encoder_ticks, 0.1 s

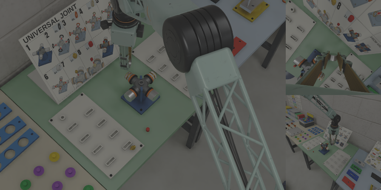R joints 24 58 69 0 51 124, 925 -399 104, 1 -1 -100, 53 -85 1, 36. Torso joints 165. Base. Camera 293 255 1359, 33 -40 -86, -74 -68 3
2320,2713,2839,2044,2634,3459,36,165,0,0,2048

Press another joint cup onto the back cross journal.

2306,2696,2877,2047,2618,3686,27,166,0,0,2048
